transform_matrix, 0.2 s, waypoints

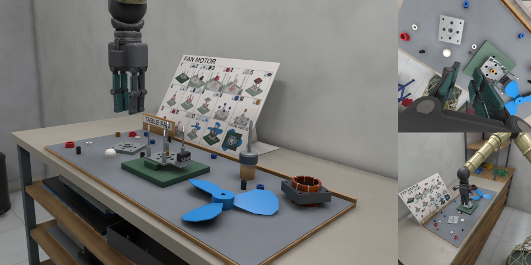R 700 -55 163, -1 -1 -100, 10 -100 1, 30. Camera 52 -647 326, 83 50 -26, 52 -85 3
matrix: 0.995 0.097 -0.006 0.700 0.097 -0.995 -0.006 -0.055 -0.006 0.005 -1.000 0.163; gripper: 0.030

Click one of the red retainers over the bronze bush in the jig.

matrix: 0.981 0.192 0.003 0.701 0.192 -0.981 -0.004 -0.006 0.002 0.004 -1.000 0.148
